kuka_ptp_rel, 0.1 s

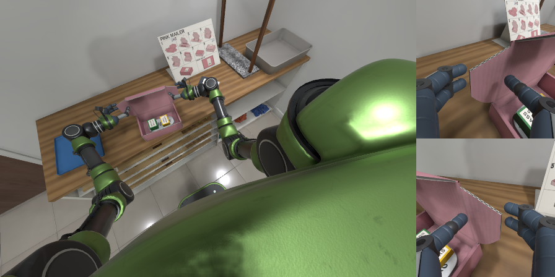R joints 12 19 85 75 -87 26, 718 -152 979, 82 48 -31, 51 -86 0, 52, tips 0 -35 146, 12 34 147, -12 35 146. L joints 13 26 74 77 -94 21, 736 154 978, 75 -58 -31, -61 -79 0, 54, tips 0 36 145, 12 -35 147, -12 -35 146. Torso joints 609. Base. Camera 90 -30 1593, 37 -21 -90, -48 -87 0

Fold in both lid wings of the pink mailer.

R: PTP_REL {A1 -0.64, A2 -0.36, A3 0.62, A4 -0.34, A5 1.04, A6 0.65}
R: GRIP(43.4)
R: SET_thumb({thumb_x 0.0, thumb_y 1.5, thumb_z 0.0})
R: SET_index({index_x 0.0, index_y -1.4, index_z 0.0})
R: SET_middle({middle_x 0.0, middle_y -1.4, middle_z 0.0})
L: PTP_REL {A1 -0.63, A2 -0.54, A3 0.99, A4 -0.48, A5 0.91, A6 0.38}
L: GRIP(44.6)
L: SET_thumb({thumb_x 0.0, thumb_y -1.5, thumb_z 0.0})
L: SET_index({index_x 0.0, index_y 1.4, index_z 0.0})
L: SET_middle({middle_x 0.0, middle_y 1.4, middle_z 0.0})
